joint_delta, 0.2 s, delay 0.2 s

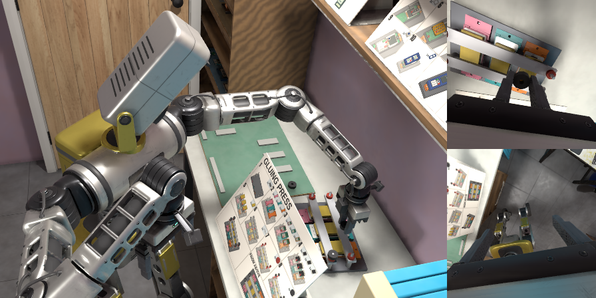R joints 107 41 -64 117 -59 115 -94, 307 -150 419, 0 0 -100, 0 -100 0, 110. L joints 89 57 -108 71 -84 72 64, 500 418 116, -1 0 -100, 78 -63 0, 29. Torso joints 465. Base. Camera 710 -574 1211, -42 62 -66, 80 60 5

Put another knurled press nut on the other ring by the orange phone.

R500500500500500500500500 L463365520352521498488490
